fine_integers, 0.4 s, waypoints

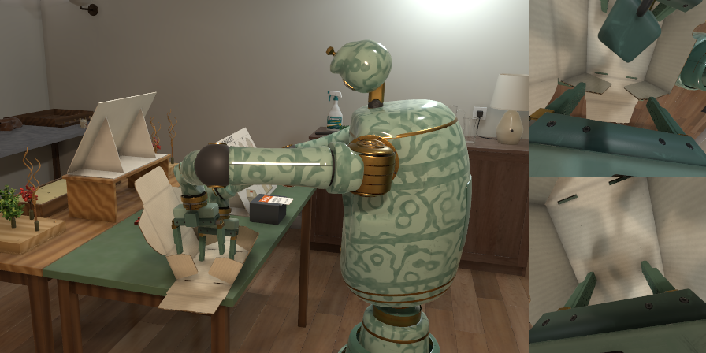R 522 -20 16, -1 20 -98, 100 4 0, 80. L 515 116 101, -11 0 -99, -99 -5 11, 108. Base. Camera 2 1325 646, 26 -93 -25, -96 -27 2
52204,-2003,1643,-20711,-21607,-2057,7979,51480,11605,10115,22215,-21118,-1144,10803,0,0,0

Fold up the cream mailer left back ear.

52288,-2042,798,-20803,-21538,-2052,8008,50767,11640,8504,22145,-21051,-1275,9667,-14,11,-2
